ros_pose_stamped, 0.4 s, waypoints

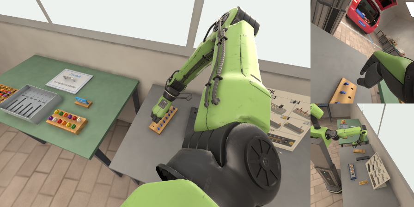R 342 -327 127, 14 10 -99, -11 99 8, 4, tips 15 33 124, 16 60 125, 7 44 74, -10 40 66. Base. Head -46 52. Camera 102 -54 725, 43 -45 -78, -72 -70 0
pose: {position: {x: 0.3421, y: -0.3273, z: 0.1269}, orientation: {x: -0.050, y: 0.995, z: 0.045, w: 0.072}}
gripper: {position: 0.0043}
thumb: {thumb_x: 0.0148, thumb_y: 0.0326, thumb_z: 0.1245}
index: {index_x: 0.0156, index_y: 0.0601, index_z: 0.1253}
middle: {middle_x: 0.0065, middle_y: 0.0438, middle_z: 0.0745}
ring: {ring_x: -0.0098, ring_y: 0.0402, ring_z: 0.0659}
base: {forward: 0.0000, left: 0.0000, turn_left: 0.000}
head: {pan: -0.799, tilt: 0.900}

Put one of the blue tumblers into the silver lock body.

pose: {position: {x: 0.3434, y: -0.3273, z: 0.0639}, orientation: {x: -0.050, y: 0.995, z: 0.044, w: 0.073}}
thumb: {thumb_x: 0.0149, thumb_y: 0.0326, thumb_z: 0.1244}
index: {index_x: 0.0159, index_y: 0.0605, index_z: 0.1257}
middle: {middle_x: 0.0065, middle_y: 0.0438, middle_z: 0.0746}
ring: {ring_x: -0.0098, ring_y: 0.0402, ring_z: 0.0653}
